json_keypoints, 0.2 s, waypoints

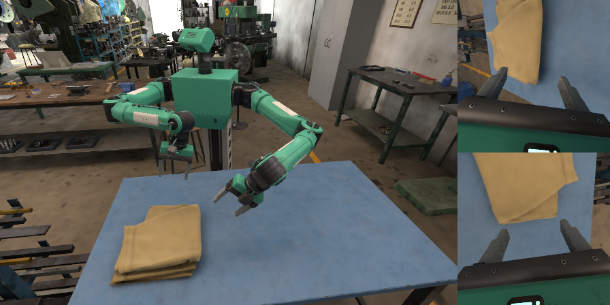R 638 55 1045, 18 -20 -96, 35 -90 26, 84. L 707 279 1000, 7 -64 -77, -12 76 -64, 84. Base. Camera 1239 418 1564, -82 -20 -54, -23 97 -1
{"right": {"points": [617.0, 79.2, 1160.5, 620.2, 101.7, 1031.6, 656.5, 7.6, 1058.4]}, "left": {"points": [698.2, 355.5, 1092.1, 701.0, 318.4, 966.7, 713.0, 239.4, 1033.6]}, "base": [0.0, 0.0, 0.000]}

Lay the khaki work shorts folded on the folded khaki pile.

{"right": {"points": [639.6, 45.4, 1184.9, 632.1, 79.9, 1058.2, 669.6, -19.5, 1074.5]}, "left": {"points": [695.7, 364.8, 1109.7, 691.4, 333.4, 982.0, 701.3, 248.5, 1048.3]}, "base": [-0.1, 0.2, 0.001]}
